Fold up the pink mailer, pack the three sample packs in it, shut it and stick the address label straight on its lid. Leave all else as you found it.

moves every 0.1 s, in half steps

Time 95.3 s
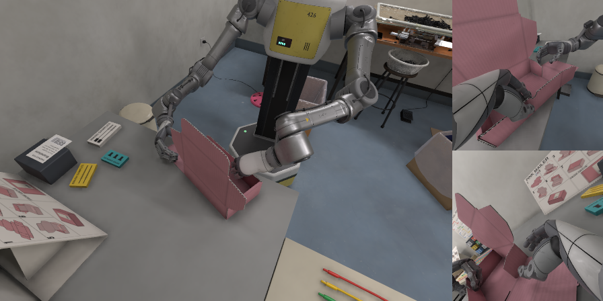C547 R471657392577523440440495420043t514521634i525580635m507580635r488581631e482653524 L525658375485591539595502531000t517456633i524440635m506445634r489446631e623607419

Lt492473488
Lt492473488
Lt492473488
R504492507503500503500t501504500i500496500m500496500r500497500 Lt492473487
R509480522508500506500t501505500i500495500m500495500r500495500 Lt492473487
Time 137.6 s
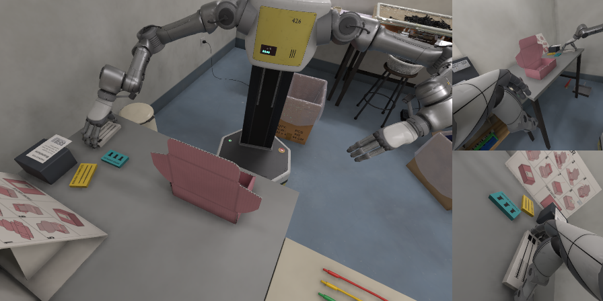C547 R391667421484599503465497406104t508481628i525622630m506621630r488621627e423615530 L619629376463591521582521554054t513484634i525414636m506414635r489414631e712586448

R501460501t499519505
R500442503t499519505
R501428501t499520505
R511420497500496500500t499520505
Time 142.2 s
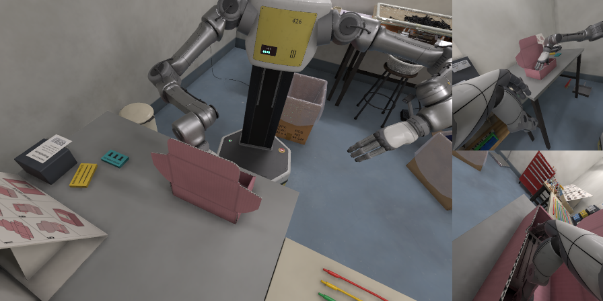C547 R505667363496599485590497457104t507478627i525624628m507623629r489623626e450623460 L620630376463591521582521553054t513484634i525414636m506414635r489414631e712586448

Rt499494498i500506494m500507494r500507494
Rt499489493i499510491m500511492r500507494
Rt499491491i499510492r500507494
Rt500495493i500506496r500507495
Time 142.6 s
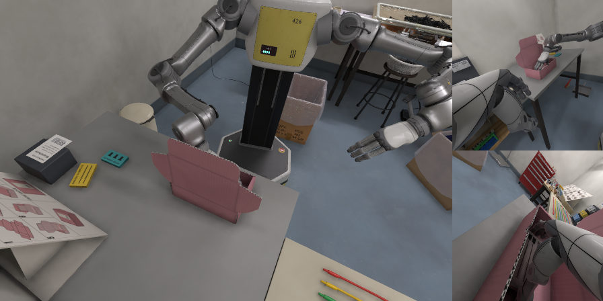C547 R505667363496599485590497457104t506467621i525633620m507633621r489631620e450623460 L620630376463591521582521553054t513484634i525414636m506414635r489414631e712586448

Rt500500498
hold
hold
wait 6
R500496503
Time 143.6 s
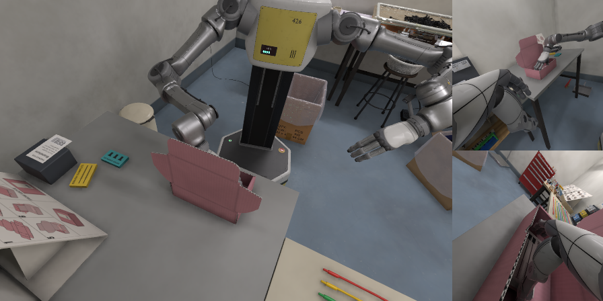C547 R505667363496599485590497457104t506467619i525635619m507634620r489636616e450623460 L620630376463591521582521554054t513484634i525414636m506414635r489414631e712586448

R500488503
R500476503
R499452504
R497432506
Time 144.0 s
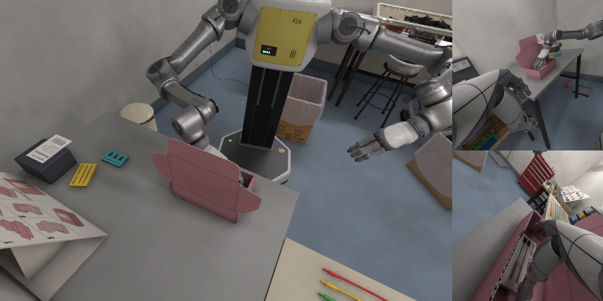C547 R505660363496599484590497457104t506467619i525635619m507634620r489636616e449621459 L620630376463591521582521553054t513484634i525414636m506414635r489414631e712586448

R489428509500504500500
R475434515500508500500t500501502i500498502m500499502r500497502
R454450522500512500500t500504505i500495504m500495504r500494505
R431464531500518500500t501509507i500491507m500492507r500491507
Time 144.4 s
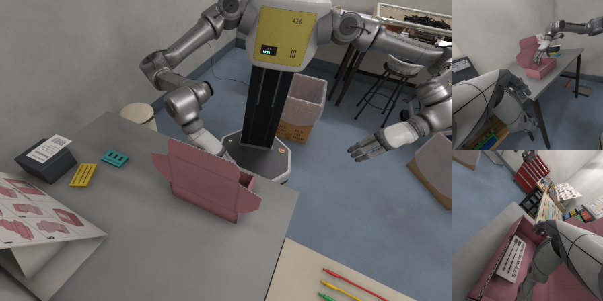C547 R500648366495599484587497452104t506469621i525633621m507633622r489633618e443615462 L620630376463591521582521553054t513484634i525414636m506414635r489414631e712586448

R414476537501524499500t501512506i500489508m500489508r500489508
R405482539501526499500t501511505i500489508m500489508
R402486542500528500500i500495504m500495504r500494504
R402486542500528500500i500495503m500496502r500496503
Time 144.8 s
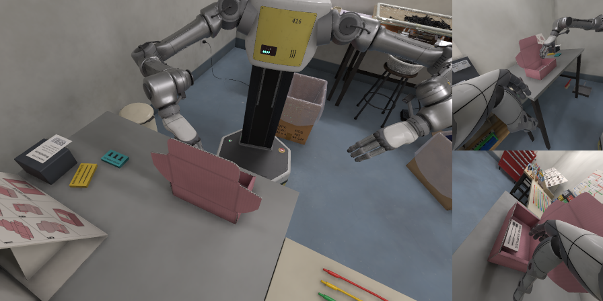C547 R477643375492599486574496433104t508482630i525621630m507621631r489622626e432612476 L619629376463591521582521554054t513484634i525414636m506414635r489414631e712586448

R403486540500528500500t500501500m500498501
R403486537501526501500t499491496m500497501
R402488530501526501500t499499500i500495502m500496501
R401492522500528500500t500499499i500500501m499500500
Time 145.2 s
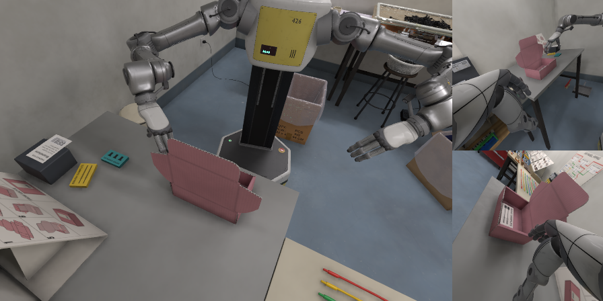C547 R456641382489599488559496420104t507479628i525617632m507617632r489620628e425608490 L619629376463591521582521554054t513484634i525414636m506414635r489414631e712586448

R403498512500528500500i500501500m500501500
R404500502501528501500
R402502489501528501500t500503501
R403506479499528501500
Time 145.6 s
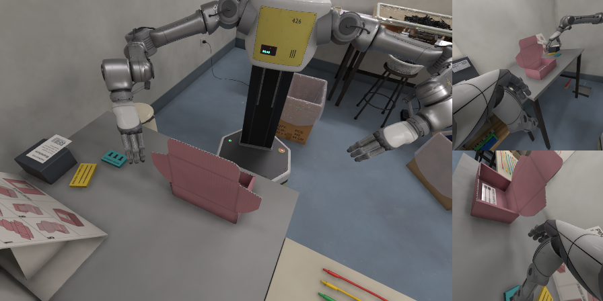C547 R434641381488599491541497409104t508482628i525619632m507619632r489620628e423605495 L619629376463591521582521554054t513484634i525414636m506414635r489414631e712586448

R403510471499528501500
R405512467499528501500t500501501
R403512465499528501500
R402512464500528503500
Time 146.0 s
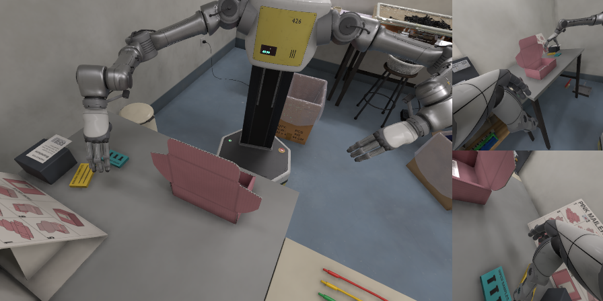C547 R412644374487599494521497402104t508483629i525619632m507619632r489620628e424605489 L619629376463591521582521553054t513484634i525414636m506414635r489414631e712586448

R406512462500526503500
R410512464497526503500
R430508472497520503500
R454504481499514504500
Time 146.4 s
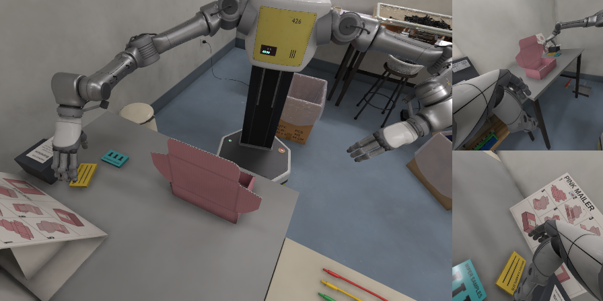C547 R396647368486599496505497400104t508483630i525619631m507619632r489620628e429605477 L619630376464591521582521554054t513484634i525414636m506414635r489414631e712586448

R477500492
R496498499500502503500
hold
hold
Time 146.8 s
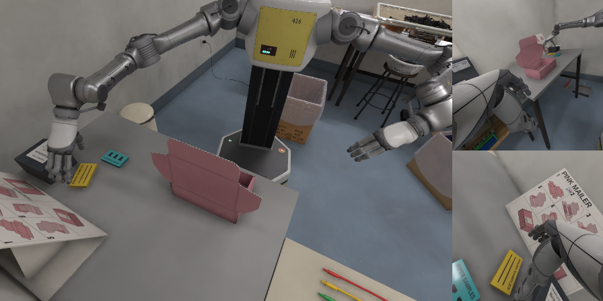C547 R392647366485599497502497400104t508483630i525619631m507619632r489620628e430604475 L619629376463591521582521553054t513484634i525414636m506414635r489414631e712585448

hold
hold
R501498501
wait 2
R503510500t500501500i500499500
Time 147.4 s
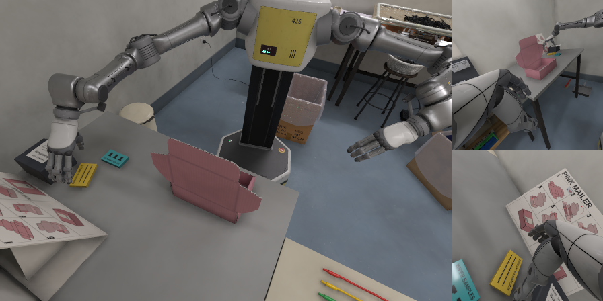C547 R393648366484599497502497400104t508483630i525619631m507619632r489620628e430604475 L619629376463591521582521553054t513484634i525414636m506414635r489414631e712586448

R501526499
R499546501500502500500
R496558507t500501501i500499501m500498501r500497501
R493554516t500503502i500498502r500495502
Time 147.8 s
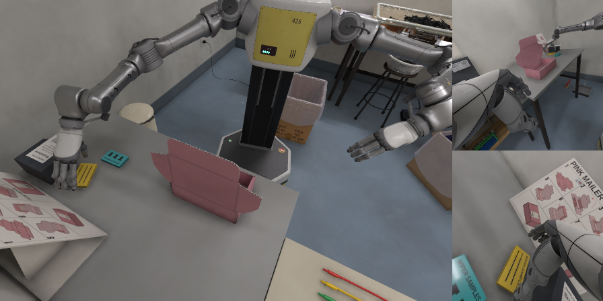C547 R392658367485599497501497400104t508484630i525618632m507618632r489618629e432608474 L619630376463591521582521554054t513484634i525414636m506414635r489414631e712586448

R493544521t500505502i500498501r500496502
R495532517t500501501i500498501r500499501
R497522511t500502500i500497501r500500501
R500512506t500508501i500494502m500497500
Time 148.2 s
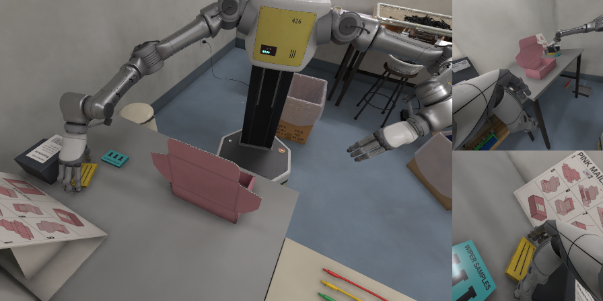C547 R391665370485599497501497400104t509488632i525615634m507617633r489616630e432612476 L619629376463591521582521554054t513484634i525414636m506414635r489414631e712586448

R501506504t500501500i500499501m500499501r500499500
R500502503t499500500i500499500m499500500
Rt499496500i500502499m500499501
hold
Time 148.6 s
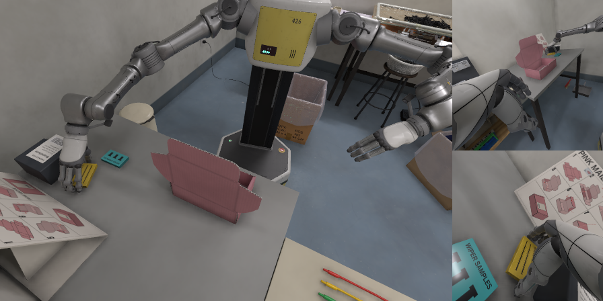C547 R391666370484599497501497400104t509488632i525613634m506615634r489615630e432612476 L619629376463591521582521553054t513484634i525414636m506414635r489414631e712586448

Ri500501500m500499501r500499501
Rt500504502i500496502m500497502r500495501
Rt501507501i500492501m500493501r500492501
Rt502510501i500489501m500490501r500490500
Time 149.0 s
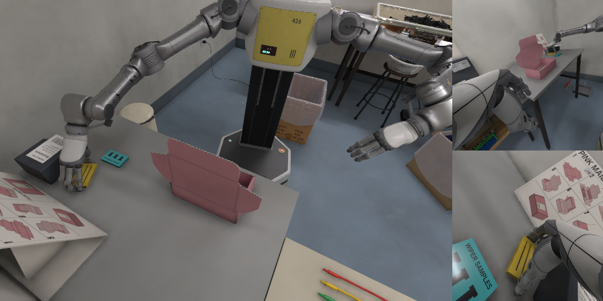C547 R391666370484599497501497400100t509492633i525607636m507610635r489609631e432612476 L619629376463591521582521553054t513484634i525414636m506414635r489414631e712586448

Rt502511501i500495500m500489500r500495500
Rt499493498i500501500m500495500r500495500
Rt497475489i500497501m500499500r500495500
Rt496482492i499492501m500498500
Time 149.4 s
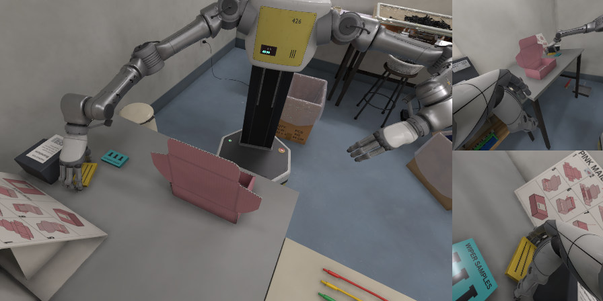C547 R391666370484599497501497400102t508487632i525606635m506604635r489603631e432612476 L619629376463591521582521553054t513484634i525414636m506414635r489414631e712586448

Rt498505502i499484501m500491500r500498500
Rt501529507i499483500m500489500
Rt500526506
Rt499519502i500482498m500489499r500486500
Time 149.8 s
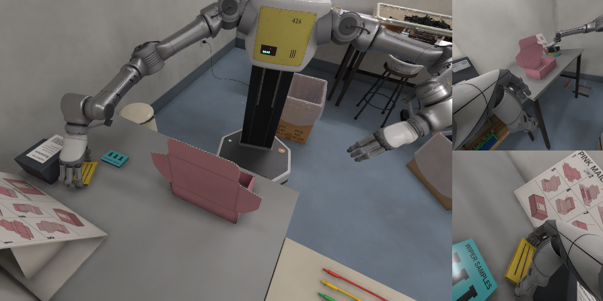C547 R391666370484599497501497400090t509491632i524597636m507598635r489600631e432612476 L619629376463591521582521553054t513484634i525414636m506414635r489414631e712586448

Rt499518503i500477498m500485499r500483500
Rt499514502i500479499
R503500503500500500500t499514502i499483499m500489499r500494500
Rt499513502i499488499m499493499r500502500
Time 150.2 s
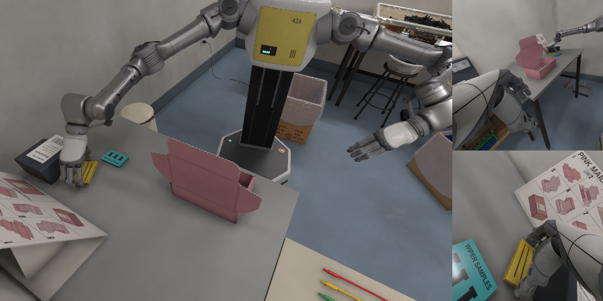C547 R391666369484599496501496400089t508487632i525592636m507593636r489588631e432612477 L619629376463591521582521554054t513484634i525414636m506414635r489414631e712586448

Rt499509502i499490500
Rt500506501i499491499m499494499
Rt500505501i499492500r500502500
R500498503t500504501i499494500m500496500
R500480503t500501500i500498500m500498500r500500501
R500456503t500500501i501500500m500500501r500499500
